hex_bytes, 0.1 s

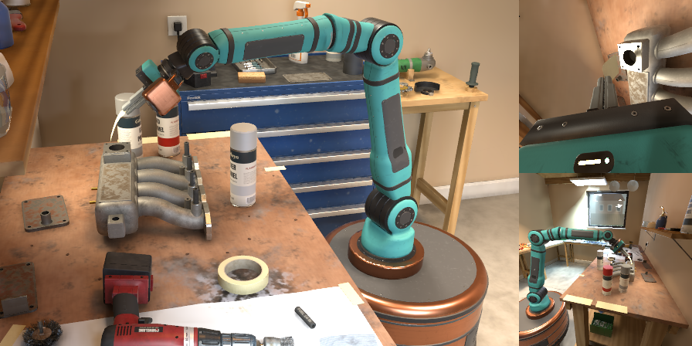R -315 505 1395, -77 62 -15, 61 79 11, 0. Base. Camera 1614, 1 44 90, 100 -2 0

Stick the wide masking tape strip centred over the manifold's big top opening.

8087D38717DB8057F2FED800800800
